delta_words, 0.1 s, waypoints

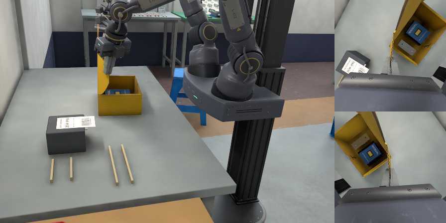R -254 325 1356, -13 94 -30, -94 -3 33, 2. L -188 326 1041, -24 94 22, 73 3 68, 2. Base. Camera 523, 2 41 91, 100 -6 0

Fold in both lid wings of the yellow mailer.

R right 16 down 2 near 6 tipnear 1 cw 13 tipleft 1 close 2 L right 13 down 1 away 13 ccw 13 tipleft 2 close 2 B499500500
